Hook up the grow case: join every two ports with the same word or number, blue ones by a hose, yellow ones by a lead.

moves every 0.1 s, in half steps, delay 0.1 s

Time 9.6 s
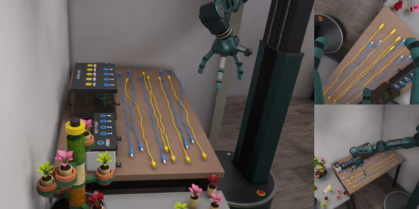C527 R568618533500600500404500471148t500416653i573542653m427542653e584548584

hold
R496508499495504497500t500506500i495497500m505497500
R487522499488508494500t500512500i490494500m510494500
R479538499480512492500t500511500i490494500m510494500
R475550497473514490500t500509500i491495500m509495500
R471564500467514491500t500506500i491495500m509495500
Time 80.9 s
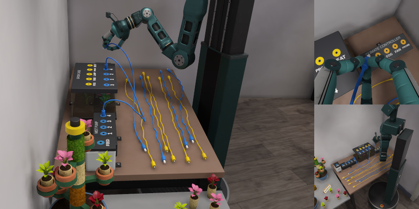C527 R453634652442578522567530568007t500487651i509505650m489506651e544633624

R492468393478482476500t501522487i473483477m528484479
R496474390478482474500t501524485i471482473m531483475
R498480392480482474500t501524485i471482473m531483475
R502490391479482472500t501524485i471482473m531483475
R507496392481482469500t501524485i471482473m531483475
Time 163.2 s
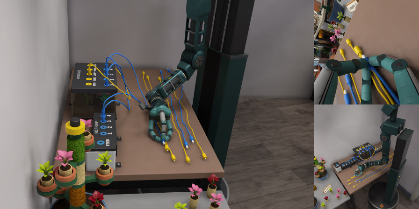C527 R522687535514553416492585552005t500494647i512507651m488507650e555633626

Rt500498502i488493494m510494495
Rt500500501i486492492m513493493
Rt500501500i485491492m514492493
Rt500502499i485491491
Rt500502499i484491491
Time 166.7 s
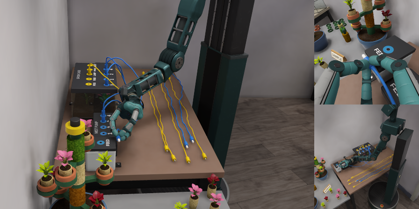C527 R483663498476538410435562543003t500497647i512507651m488507651e529629601

R494506499t500494503i493496497m506497498
R492506500t500494503i495497498m504498498
R492506500i496497498m503498498
R490508500500500500500t500497502i496498499m503498499
R490510500500498500500t500498501i497498499m502499499
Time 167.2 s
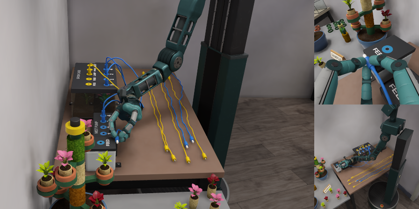C527 R482664498477537410434562542009t500490650i512507652m488507652e527628599

R487512499t500498501
R487510499i498499499m502499499
hold
Rt500499500
Ri500499500m502499499
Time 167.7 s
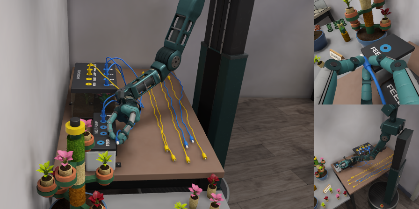C527 R481666498478536410434563542012t500486652i512507652m486508652e525627598

hold
hold
R504496499t500503499i498498499m504497499
R511488502t500510496i489493494m512492494
R512478506507502494500t500517491i479488486m522487486
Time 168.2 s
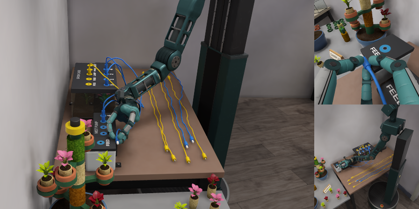C527 R481666498477537410434562542013t500486652i512507652m486508652e525627598

R507472511514506489500t500519489i477486483m525485482
R499468515523508485500i477486483m525485482
R494470518527510482500t500518489i477486482m526484481
R488472521529512481500m526484481
R487476523528514479500t500519489i476486482m527484480
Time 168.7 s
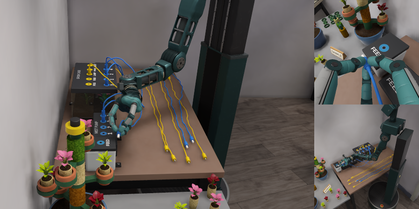C527 R482659501477552417442561554008t500489651i509505651m487507652e531630603

R483478526528516479500t500519488i475486481m528483479
R484482528528516479500
R482484531529516481500t500520488i474485480m529483478
R482488531529516481500t500520487i474485479m530482477
R480494531529518481500t500521487i473484478m530482476
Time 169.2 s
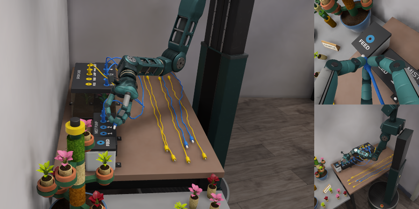C527 R477654508478574437461553575007t500489650i509505651m487507652e530630603

R480498531529520481500m531482476
R480500531529520481500t500522486i472484477m531481475
R480504531529520483500m532481474
R480506529527520484500t500522485i471483476m532481473
R482508529528518486500t500523484i470483474m533480471
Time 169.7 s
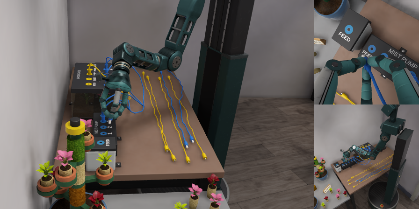C527 R472654517483591461482536592007t500490650i509505651m487507652e525627599

R484512528529518485500
R483514526529520485500
R485516524530520487500
R484516522530518487500
R486518520530518487500
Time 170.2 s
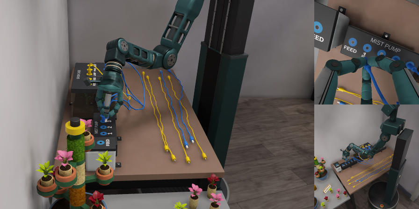C527 R468658525491599488503512599007t500490650i509505650m487507652e519623593

R487518517530520489500
R489518515530520489500
R491518514530518489500
R490520512532516489500
R492520510530516489500
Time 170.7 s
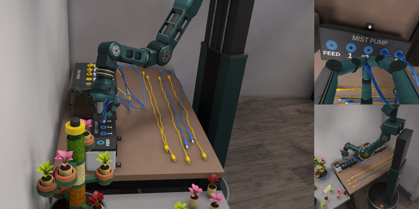C527 R465663530502599516519484597007t500490650i509505650m487507652e513616584

R494518508525514492500
R495518505520512496500
R498510502512506497500
hold
hold
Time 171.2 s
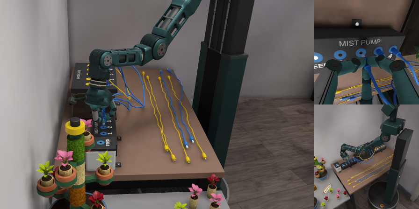C527 R464667533511593535528463589007t500490650i509505650m487507652e507607576

R495506497497500497500
R491512496496502493500
R493510497
R500508500
R505508503
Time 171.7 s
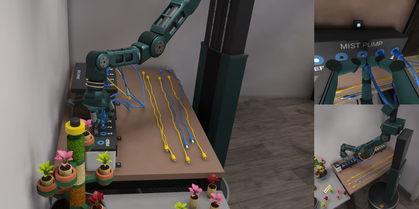C527 R463669532515593534528463589007t500490650i509505650m487507652e505605575

R505508503
R502512502
R500516500
R500514500t500522486i470483476m534480471
hold
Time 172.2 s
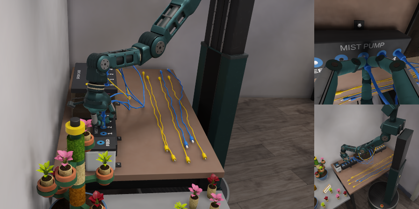C527 R463671532515593534528463589007t500490650i509505650m487507651e505605576

hold
R500502502
R500500500t500517490i477487483m527484480
Rt500506497i491495495m510494495
Rt500499500i501500500m500500501
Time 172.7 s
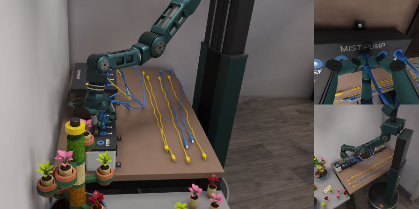C527 R463672532515593534528463589007t500490650i509505651m487507652e505605576

Rm499500500
Rt500499499i501501499m499501499
Rt500498500i501501500m499501499
Rt500494500i506503500m496502499
Rt500490501i509505501m493504500
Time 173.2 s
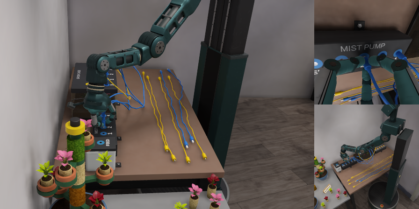C527 R463672532515593534528463589013t500487650i512507651m484509652e505605576

Rt500491501m495503500
Rt500495502i505503501m497502501
R500500502498500500500t500498501
R500498502491500504500t500499501
R503498503483500508500
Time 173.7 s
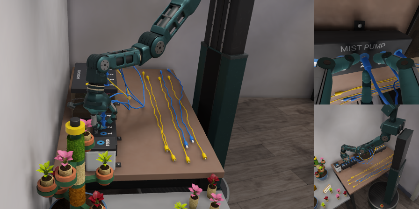C527 R463672532515593533528464589031t500477652i520512652m479512652e506606576

R505498505479500509500
R507498505479500509500
hold
hold
R498500500500500500500
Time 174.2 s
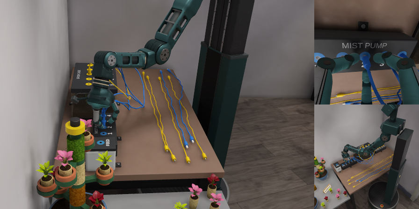C527 R464671533508598519529479593032t500476653i521512652m478512653e512615584

R500502500
hold
hold
hold
Rt500503500i499499501m503499500
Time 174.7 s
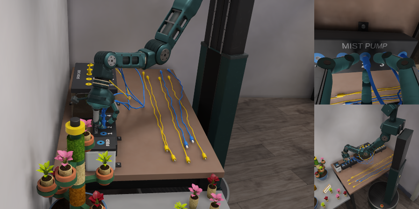C527 R464671533508598519529479593032t500476653i521512652m478512653e512615584

Rt500505500i497498501m504497500
Rt500505500i496498500m505497500
Rt500505500i495497500m505497500
Rt500505500i495497500m505497500
Rt500505500i495497500m505497500
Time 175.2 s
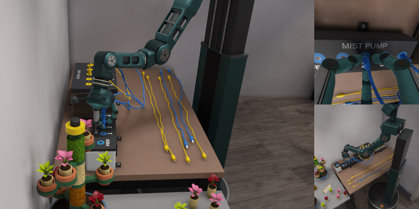C527 R464671533508598519529479593020t500482653i516509653m484509653e512615584

Rt500505500i495497500m505497500
Rt500505500i495497500m505497500
Rt500501499i498499499m501499499
Rt500512493i484491489m516491489
Rt500524485i470483476m530483476
Rt500532477i462478464m537478464
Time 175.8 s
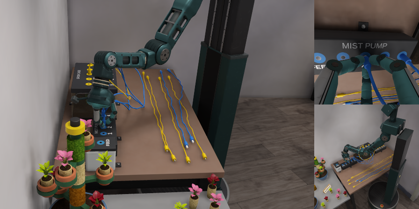C527 R464672533508598519529479593010t500487652i512507653m489507652e512615584

Ri463479466m536479466
Rt500530479
R500500502
R500506502
R503512503498500500500
R503518503
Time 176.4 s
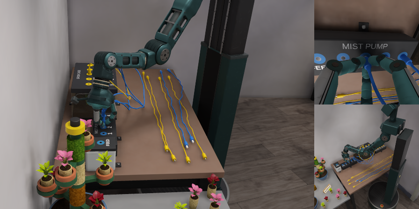C527 R464672532508598519529480593007t500489651i511506652m490506651e512615584

R503524503
R503530503
R503532505
R503530505
R503524505
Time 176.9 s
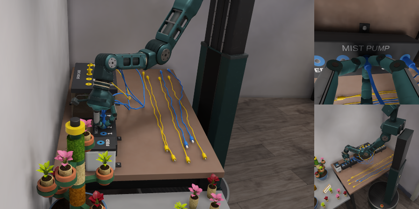C527 R464674532507598517530481594006t500489651i511506652m490506651e512616585

R503510503
R500496502
R500494502
hold
hold
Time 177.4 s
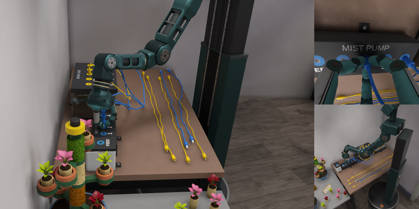C527 R464674532508598518529480593007t500489651i511506652m490506651e512616585

Rt500523485i471483476m529483477
Rt500508496i489494494m511494494
Rt500499500i500500501m499500500
Rt500499500i501500500
Rt500499499i501501499m499501499
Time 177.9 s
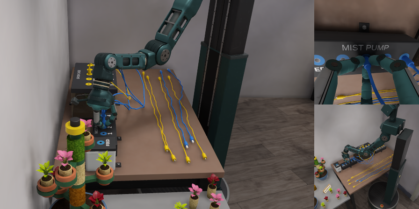C527 R464673532508598518529480594011t500486652i512507653m488507652e512616585

Rt500499499i501501499m499501499
Rt500496499i505503499m495503499
Rt500493500i506503500m494504501
hold
Rt500496501
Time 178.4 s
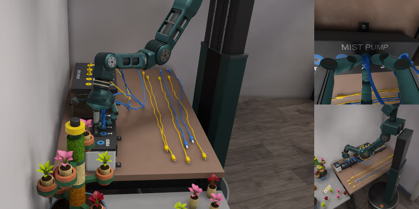C527 R464673533508598518529480594023t500480651i517510652m483510652e512616585

R500498498t500496501i504502501m496502501
R499486496t500492501i508505501m492505501
R498468492t500487500i512507500m488507500
R494446481t500486500i513507500m487507500
R489428470
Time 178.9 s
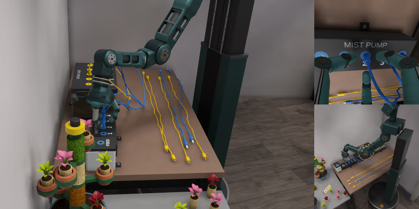C527 R464668531508598518529480594047t500468652i527516653m473516653e512615584

R486410458
R490406455
R517432467492496502500
R551466489482492502500
R581490506474488502500
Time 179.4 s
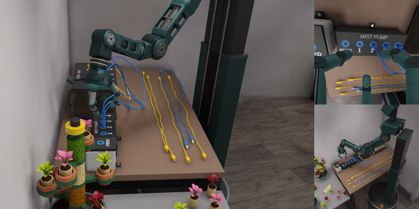C527 R464649522507599514528484595062t500461653i534520653m466519653e507607576

R595498512468486503500t500503500i497498500m503498500
R604508516466486504500t500508500i492496500m508496500
R604516518466486504500t500512500i489494500m511494500
R602524518466486504500t500512500i489494500m511494500
R598530517466486504500t500504499i495497498m505497498
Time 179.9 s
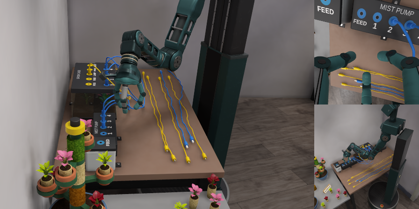C527 R489650525503599486516513598043t500470653i526515653m474515653e525625593

R592536518466486504500t500514495i482490492m518489492
R582540518466488502500t500504500i497498500m503498500
R570544519464488502500t500510497i488493495m512493495
R561546517464488502500t500496503i505503504m494503504
R551548517466488502500t500497502m495503503
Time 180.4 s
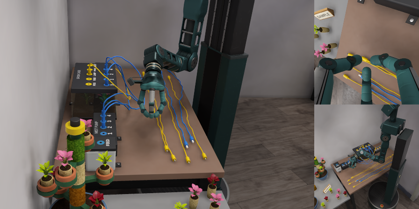C527 R511659529503590456504544590014t500483650i513507649m488507649e547634618

R540550516467488501500
R529546512467490501500
R523544509467490501500t500499500
R516542509467490501500
R514544507467490501500
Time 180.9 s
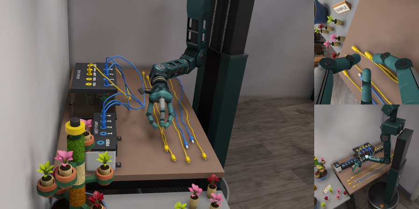C527 R520671532508574433496568574027t500478652i519511653m481511653e559633631

R509542502467490499500
R504540499469490499500
R500532498476492501500
R500522498484496502500
R500512498
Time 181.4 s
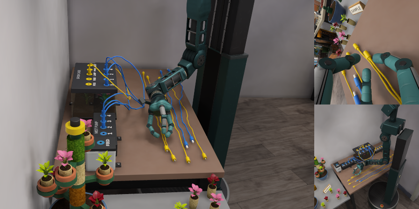C527 R522680532514554417491584554027t500478652i519511653m481511653e557633628

hold
hold
hold
R510504488500502500500
R515510474500504500500
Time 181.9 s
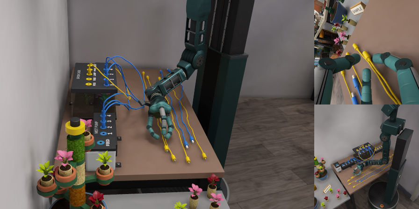C527 R522681532514553416491585552027t500478652i519511653m481511653e556633627

R519512467500506500500
R517512467500506500500
R512516473
R507520476
R502518483
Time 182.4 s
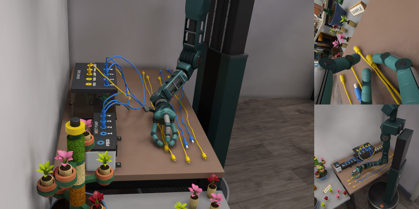C527 R526685524511553416493585553027t500478652i519511653m481511653e553633626

R500514492
hold
R500506500
Rm498501500
Rt500503500i498499500m502499500
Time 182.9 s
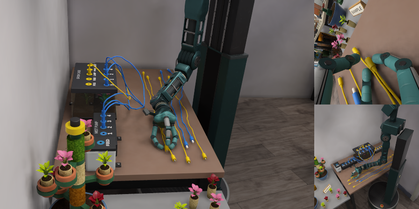C527 R526687522511552416493585552026t500478652i518511652m482510652e551634623

Rt500505500i496498500m504498500
Rt500505500
Rt500501500i499499500m501500500
Rt500505498i493496497m506496497
Rt500510495i487492493m513493493
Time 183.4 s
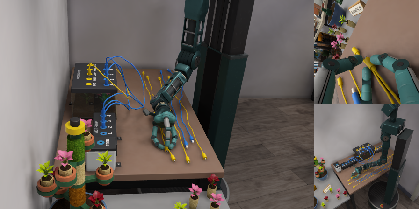C527 R526687522511553416493585552018t500482652i515509652m485509652e551634623

Rt500513494i483490491m516491491
Ri485491491
Rt500502500i488493494m512493494
Rt500501500i487492492m514492492
Rt500502499i485491491m516491491
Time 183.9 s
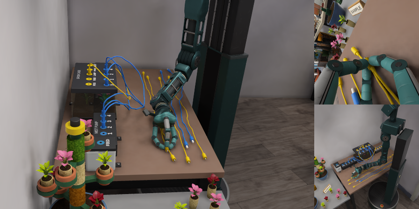C527 R526687522511553416493585552006t500494647i512507651m487507651e551634623

R500494500
R500484502
R499468504
R499460506t500501500
R499472506
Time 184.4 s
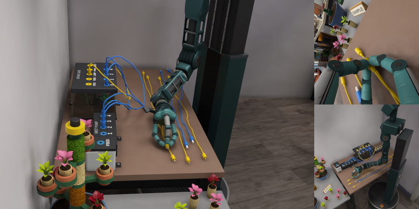C527 R526683523511553416493585553005t500496646i512507651m488507651e552634625

R500488502
hold
hold
hold
hold
R490486494505500505500
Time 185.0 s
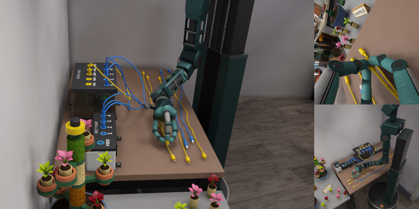C527 R526680523511553416493585553005t500496647i512507651m488507651e554633627

R478470484510502510500
R465454473517504519500
R453444465520504526500
R439434456520506532500
R430432452516506533500
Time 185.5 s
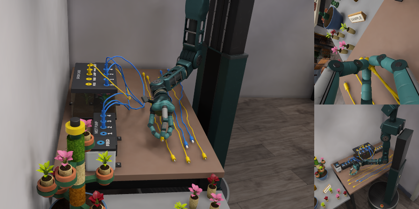C527 R519672518502562422484577561005t500496647i512507651m488507651e553633626

R423438448510504535500
R419448449504504536500
R419464450496500536500
R424480455489496535500
R435500465485490532500
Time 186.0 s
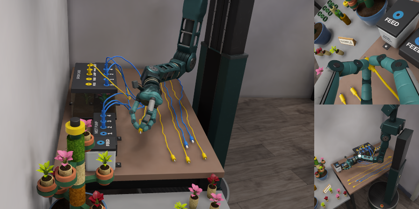C527 R499658505479564426464565567005t500496647i512507651m488507651e543633613

R447514475482488531500
R459524483479484527500
R469528489477482526500
R474524494482484518500
R481518498486490511500
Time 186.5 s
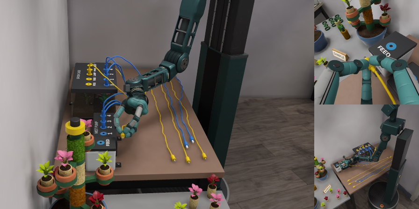C527 R486661498475544414440563550005t500496647i512507651m488507651e533630604

R489510498493494506500
R498506500498498502500t500501499
R500500500
hold
hold
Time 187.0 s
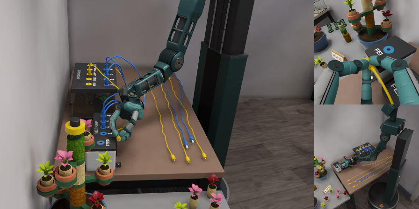C527 R483663498477537410435562543004t500496646i512507651m488507651e529628600

R496504501t500499501i486492493m513492493
R494506501t500497502i490494495m510494495
R492506500t500495503i492496497m508496497
R492506500t500495503i494497497m506496497
R492506500498498500500t500495502i495497498m505497498
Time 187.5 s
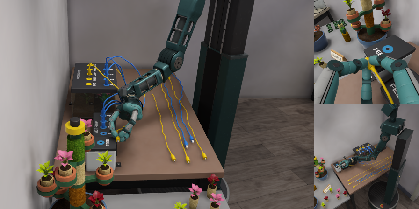C527 R482664498477537410435562543007t500493648i512507652m487507652e528628600

R492508500i496498498m504498498
R492510500t500497501i497498498
R489510498i497498499m503498499
R489510498i498499499
Rt500499501m503498499
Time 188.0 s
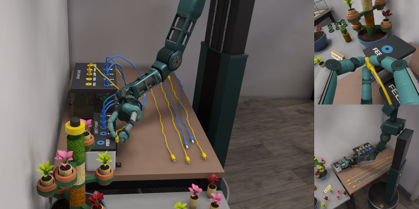C527 R482665498478536409434563541011t500488651i512507652m487508652e525627598

Ri498499499m503498499
R498500500500500500500i499499500m502499499
hold
Rt500504498i496498498m505497497
R504496499t500512494i486491491m516491491
